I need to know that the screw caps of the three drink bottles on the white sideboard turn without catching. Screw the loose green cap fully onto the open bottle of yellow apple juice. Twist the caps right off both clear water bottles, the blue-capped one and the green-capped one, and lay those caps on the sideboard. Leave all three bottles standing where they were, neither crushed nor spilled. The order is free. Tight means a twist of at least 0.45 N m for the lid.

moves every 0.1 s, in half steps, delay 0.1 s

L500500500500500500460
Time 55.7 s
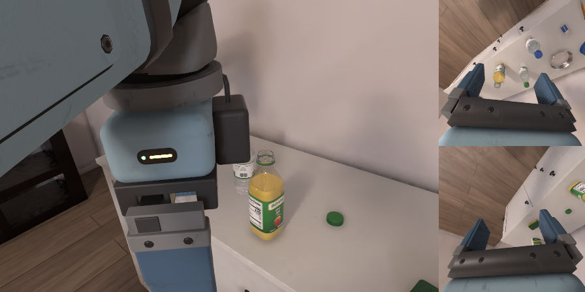C528 R492540295500600500497500600094e463507201 L455533397500600500497500600094e381518456

R501504504501498496500 L501504503500504500500
R500510513504496493500 L500508506500512500500
R500520525508492488500 L502514511500522500500e508528509
R501530540513486479500 L504520514500530500500e513538511
R500536549517484474500 L505524516500536500500e508542513
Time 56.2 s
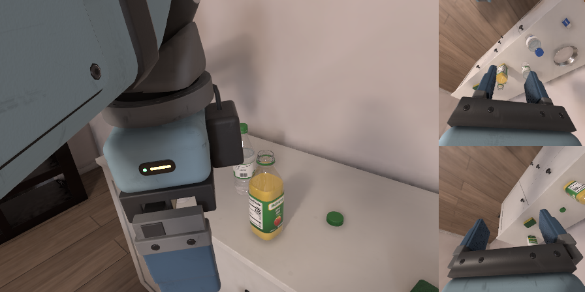C528 R492543299507600505492496600094e464508201 L455535398500600500510500600054e382522458

R500538551517484474500 L504522518500536500500e503532510
R500538549517482474500 L504522518500536500500
R500538549520482473500 L505522516500536500500
R500538549520484473500 L505522516500536500500
R498536550517484474500 L505522516500536500500
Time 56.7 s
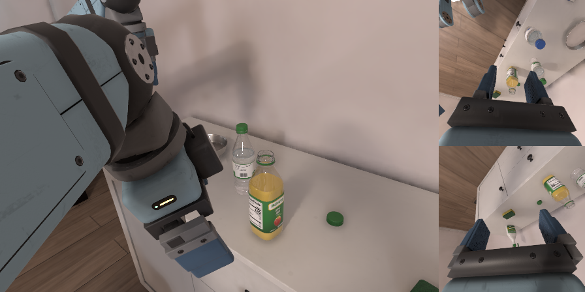C528 R492554313530592525473483595094e466513202 L456541403500600500543500590054e382530460

R498536550517482474500e509516511 L504524518500536500500
R500536551517482474500e509516511 L502522518500534500500
R498536548517484474500 L503522516500534500500
R498534548520484473500 L505522516500536500500
R498534550520482473500 L504522518500536500500
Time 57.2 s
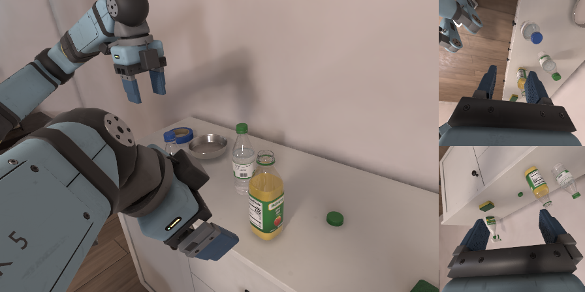C528 R492564327545577545454477586094e469518206 L458548408500600500571500570054e381536462

R498536550517482474500 L504522518500536500500
R496536549517484474500 L505522516500536500500
R497534547517484474500e514544520 L505524516500536500500
R498534548517484474500e515554524 L505524516501536498500
R496534549518482472500e516568520 L504522518501534498500
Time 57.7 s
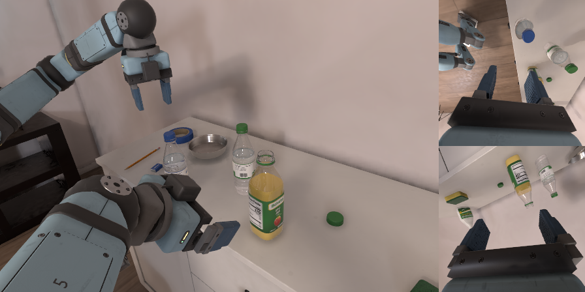C528 R491573341553555565435478572094e473529212 L459554413500600500591500541054e379541463

R497534547518482472500e515578518 L502522518500534500500
R497534547519484475500e513584519 L505522516500536500500
R494534549519484475500 L505522516500536500500
R494534549518484472500 L505522516500536500500
R495534547518484472500 L505524516500536500500
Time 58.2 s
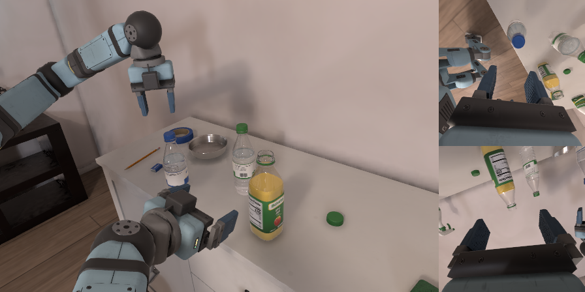C528 R490583355551529581419485557094e477551219 L460560418500600499600500507054e377546464

R495534547517482474500 L502524518502536501500
R495530545517484474500 L502522518502536501500
R494528542517486476500e482600523 L505522516500534500500
R493524532513488481500e481578519 L503522516500534500500
R495516520508492488500 L503522516501536498500
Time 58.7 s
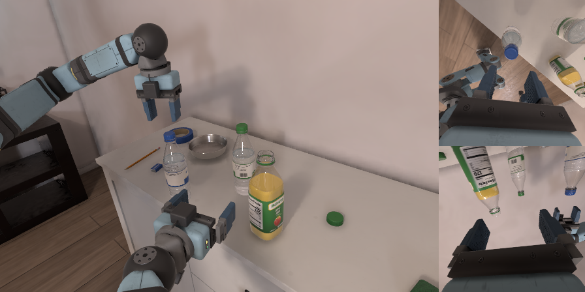C528 R488591367542505591409498542094e474579225 L461567423499600500596500473054e375549464

R499508508506496494500 L503520510501536498500
L501514504500536500500
R500500500500500500500 L501508503500536500500
R500498500 L499508502500536500500
L499508502500532500500
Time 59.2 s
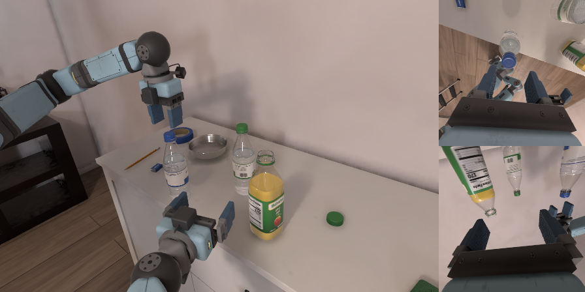C528 R487593369540500592408500540094e472587227 L462571425500600500581500441054e373551464

L500508500500530500500
L501506498500520500500
L500502500500508500500
L500500500
hold
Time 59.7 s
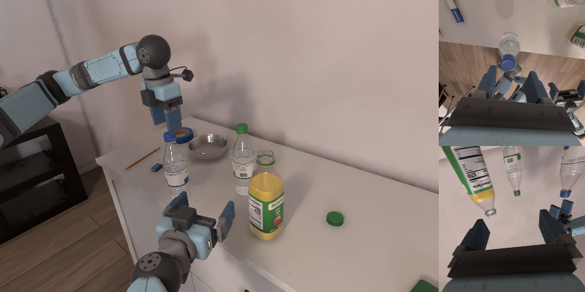C528 R488593369540500592408500540094e472587227 L462572425500600500568500427054e373552464

hold
L497518508500500500493
L495536515
L495542513
L498538506500500500494
L500522500
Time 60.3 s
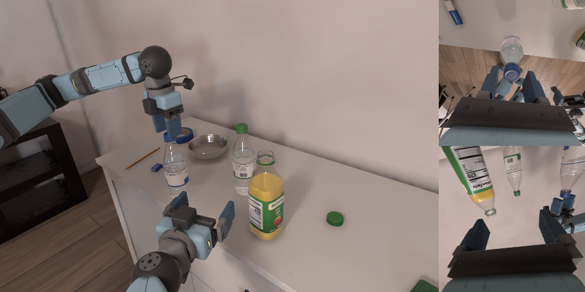C528 R488593369540500592408500540094e472587227 L461580427500600500568500427041e371554464

hold
L500500500
L500500500500500500493
hold
L500500500500500500493
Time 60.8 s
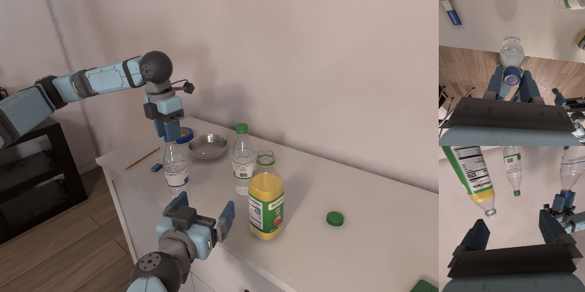C528 R488593369540500592408500540094e472587227 L461582427500600500568500427034e370555465

hold
L500500500500500500493
hold
hold
R500500500500500500496 L500482500500508500506
L501464498500520500500
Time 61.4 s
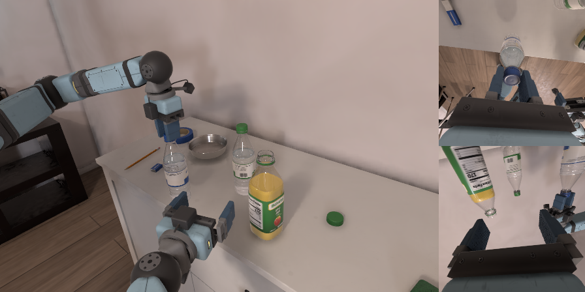C528 R488593369540500592408500540094e472587227 L461582427500600500568500427030e370555465

L504450493500528500500
L509444486500532500500
L517452474500534500500
L528466461500532500500
L542480445500532500500e553442488
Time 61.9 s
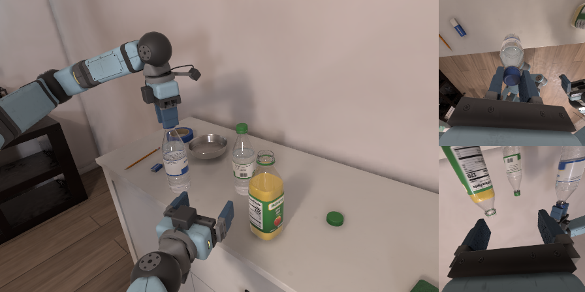C528 R488593369540500592408500540090e472587227 L463570424500600500547500412030e375550464

R500500500500500500497 L552490429500532500500e565434482
L557494418501534498500e574432475
L561498413498536499500
L563498414498536499500
L563498416500536500500
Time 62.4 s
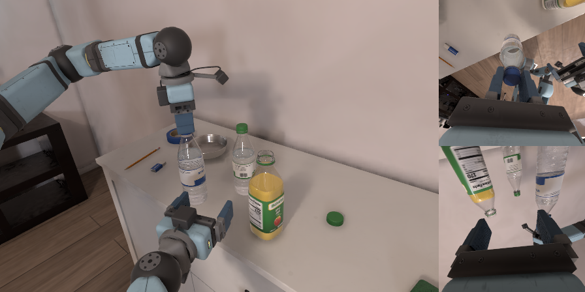C528 R488593369540500592408500540087e472587227 L477568404499600500516500401030e394533458

L554498417501536498500e579456455
L542498419499534497500e567464457
L524496430498534499500e550476466
L507496441498534499500e536484474
L496498450498534499500e525490481
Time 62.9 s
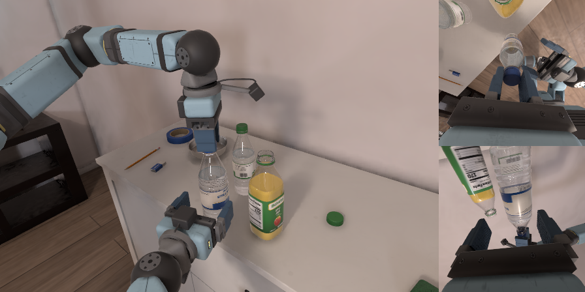C528 R488593369540500592408500540087e472587227 L490568382500600500482500402030e414522447

R498498499500500500496 L487498451500536500500e520490484
L481498449500536500500e518492485
L479496449500536500500e517492487
R500500500500500500496 L481496457500530500500e515494488
L486496468500522500500e511494491
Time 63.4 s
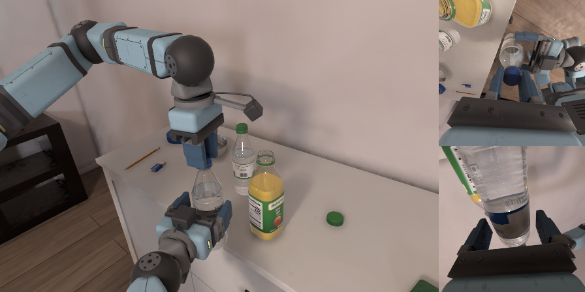C528 R487593369540500592408500540083e472587227 L487568368500600500450500413030e420520443

R500500500500500500496 L493498483500512500500e506498496
L498498495e501498498
R500500500500500500497 Le497498501
hold
R498500499500500500496
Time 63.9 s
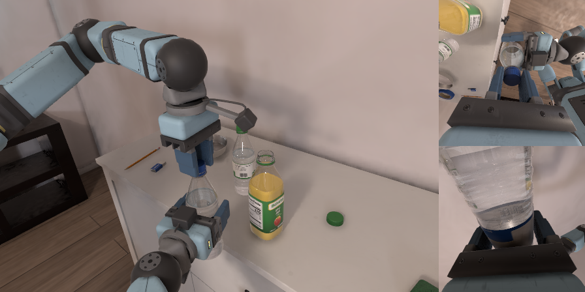C528 R488593369540500592408500540072e472587227 L485568364500600500441500419030e422519441

hold
R500500500500500500496
hold
R500498500500500500496
hold
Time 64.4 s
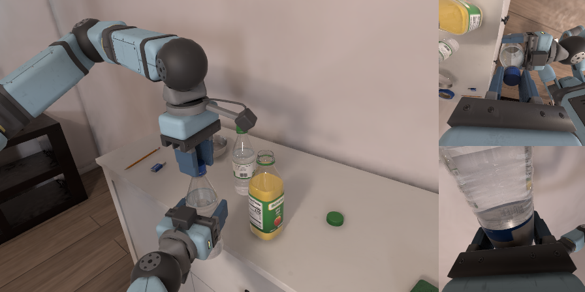C528 R488593369540500592408500540064e472587227 L485568364500600500441500419030e422519441

hold
R498500499500500500496
hold
hold
hold
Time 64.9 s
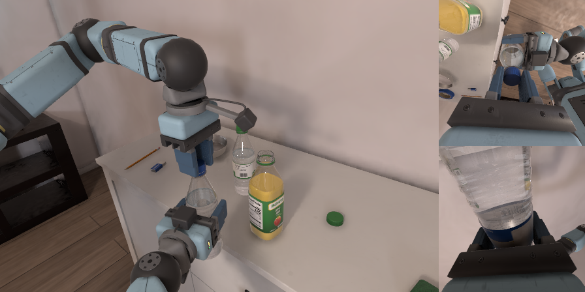C528 R487593369540500592408499540062e472587227 L485568364500600500441500419030e422519441

L500496500498476499504
L500496500500450500500
L500496500500424500500e495484496
L500498500500404500500
L498496499501396498500e494478494
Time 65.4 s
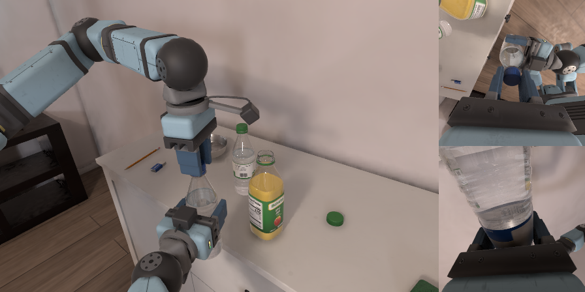C528 R487593369539501592408499539062e472587227 L485568364499600500471500404030e421518441

L498496499500396500500
L500496500500398500500e494478492
L500496500500400500500
L500496500500398500500e492476491
L500496500500398500500
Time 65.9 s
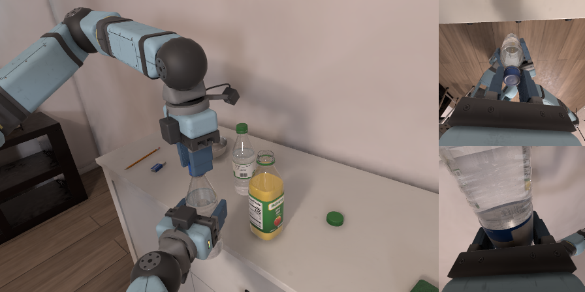C528 R487593369540501592408500540062e472587227 L485568364500600500564500423030e420513439

R501498498 L501496498500398500500
L500496500500398500500e500500500
L500496500500398500500
L499496502500398500500e501506503
L498496499500398500500
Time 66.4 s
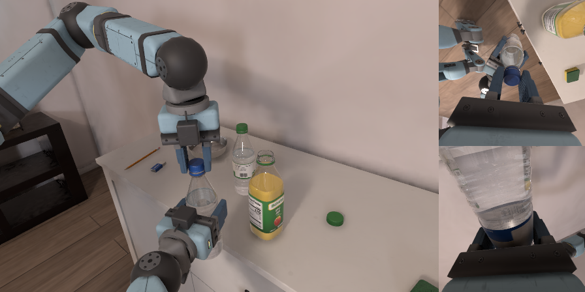C528 R488593369540501592408500540062e472586227 L485567364500600500599500510030e419510438

L500498500500398500500
L498496499500398500500e500502500
L498496499500398500500
L499498502500398500500
L500496500500398500500e500500500
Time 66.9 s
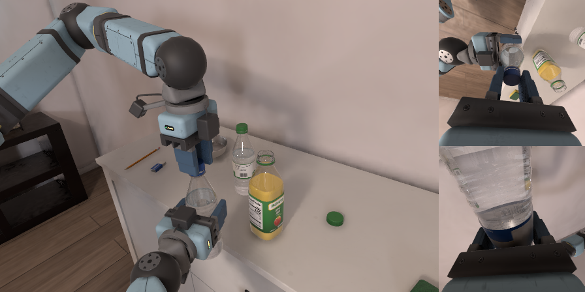C528 R487593369540500592408500540062e472587227 L485567364500600500547500588030e419510438

L498496499500398500500
L500496500500398500500
L498496499500398500500e500502500
L498496499500398500500
L499496502500398500500
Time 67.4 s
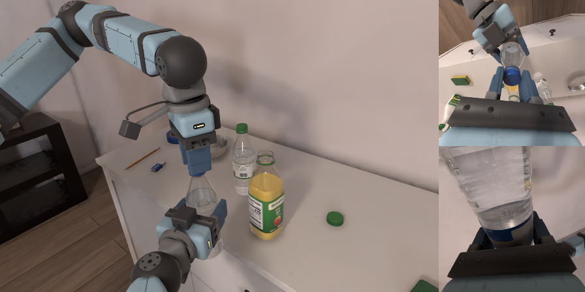C528 R487593369540500592408500540062e472587227 L485567364500600500452500588030e419509438

L500496500500398500500e502504501
L498496499500398500500
L500498500499404502500
L498494499500440500500
L498490499
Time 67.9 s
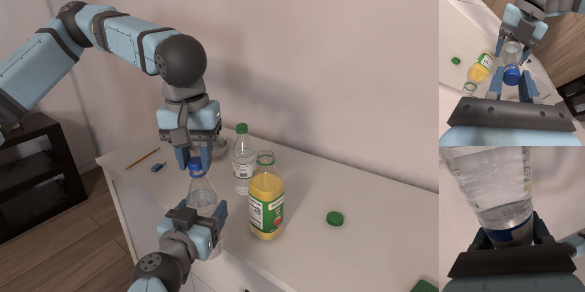C528 R488593369540500592408500540062e472587227 L485567364500600500401500511030e419509438

L500492500500498500500
hold
hold
hold
L499490502500514500500
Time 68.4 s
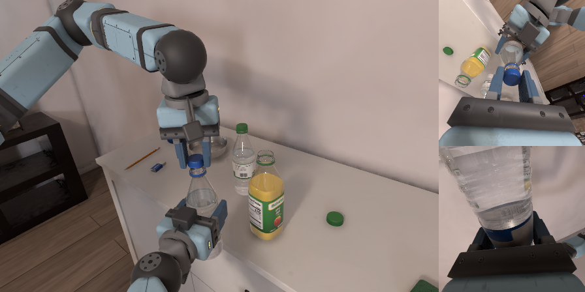C528 R488593369540500592408500540062e472587227 L485565364500600500400500502030e418508438

L499482508500528500500e494498504
L501484528500530500500e485506514
L502490549500530500500e476520526
L503498571500534500500e469532536
L504508582500536500500e466538539
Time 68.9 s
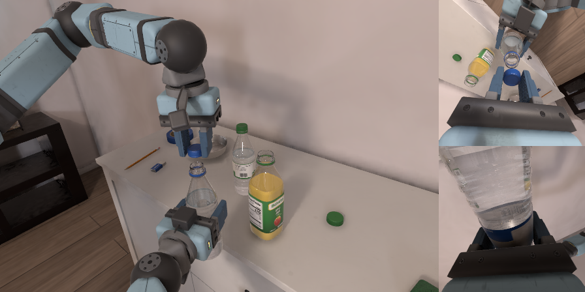C528 R488593369540500592408500540062e472587227 L486562370500600500403500524030e415510441

L505528573500536500500e471542536
L503546560502538501500e483554532
L502568543502538501500e492562529
L502584530501536498500e495554521
L502590526501536498500e497542514
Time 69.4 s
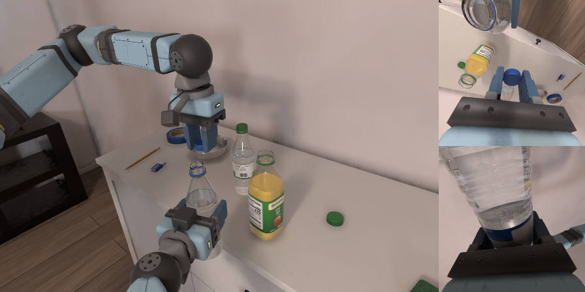C528 R488593369540500592408500540062e472587227 L486572388499600500418500557030e409524451

L500592523500538500500e498536512
L501592522500538500500
L501592522500538500500e500552513
L500594523500538500500e501552511
L500594523498536499500e502536505
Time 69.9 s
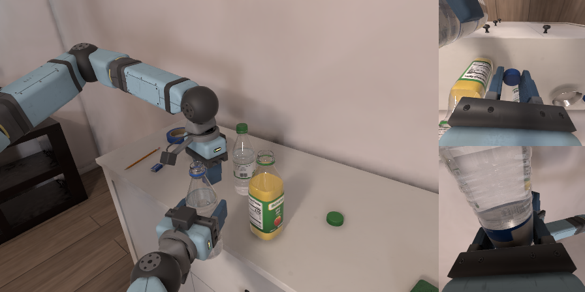C528 R488593369540500592408500540062e472587227 L487598395499600500444500583030e408536454

L499590521499536497500
L501586517501536498500
L501568511500536500500e508534501
L500550506500536500500e506530500
L499538504501536498500
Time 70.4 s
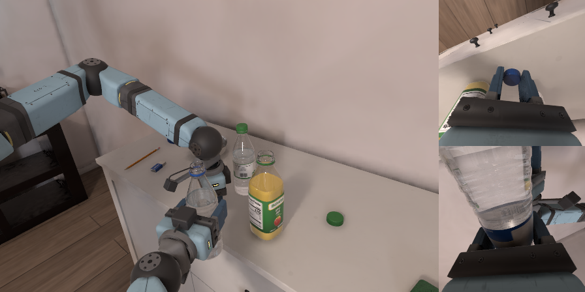C528 R488593369540500592408500540062e472587227 L487622400500600500476500597030e409545455

L499534502501536498500
L500532500500534500500
L500532500500528500515
L500518500500516500500
hold
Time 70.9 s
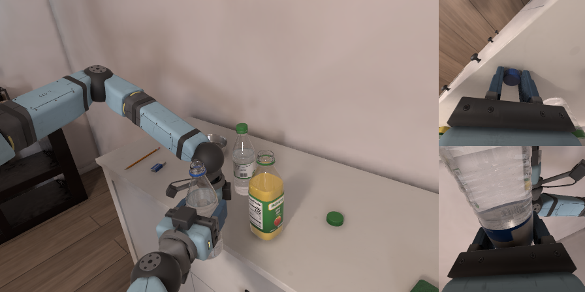C528 R488593369540500592408500540062e472587227 L487632400500600500509500600030e411549455

hold
hold
hold
L500480500500512500500
L500460500500526500500
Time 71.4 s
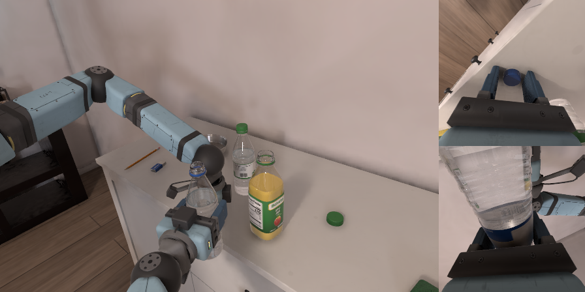C528 R488593369540500592408500540062e472587227 L487633400500600500511500599045e411550455

L499450497500534500500
L499446491500536500500
L499436485500534500500e493478502
L498426480500534500500e499472497
L498420474500536500500
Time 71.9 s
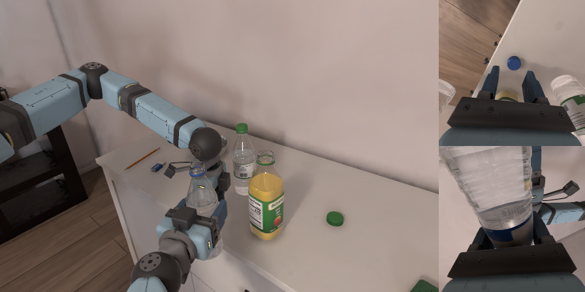C528 R488593369540500592408500540062e472587227 L487619399500600500540500592045e409546456

L498418470500536500500
L498416468500536500500
L498416468502536501500
L498418468502536501500e513466487
L498418468500536500500e511464487
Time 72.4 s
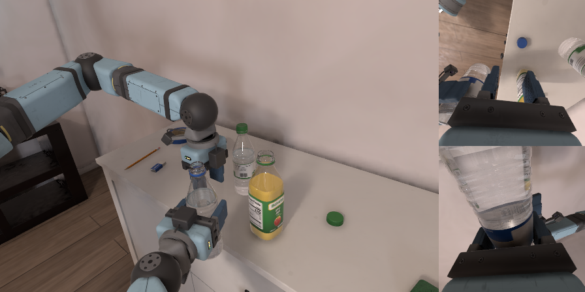C528 R488593369540500592408500540062e472587227 L487596391500600500569500572045e410540454

L498416468500534500500e513468486
L498416468499534502500e513470487
L498418468499536502500e516468484
L499420466500536500496e517468482
L499428460500536500500e520468479
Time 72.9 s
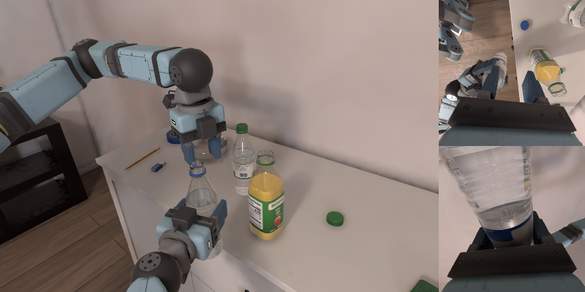C528 R488593369540500592408500540062e472587227 L486573382500600500589500545045e414530450

L497442453500536500500
L495468439500534500496
L495492433500534500496
L498512451500534500496
L500522477500534500500e513502492
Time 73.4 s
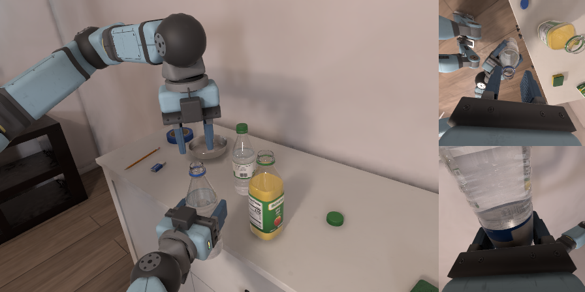C528 R488593369540500592408500540062e472587227 L486560367500600500599500512037e422524443

L498528493498536499500e507510498
L499530497498536499500e503514503
L500530500500532500500
L500526500500526500500
L498514499500516500500
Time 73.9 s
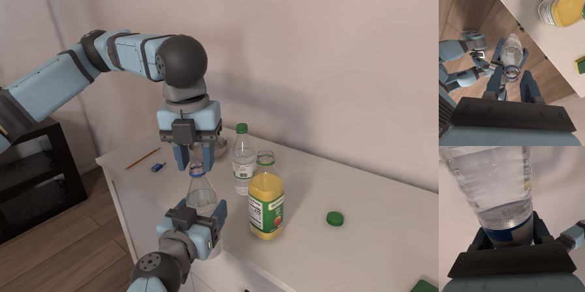C528 R488593369540500592408500540062e472587227 L486568364500600500598500479036e424526443

hold
hold
L500500500500500500496
hold
hold
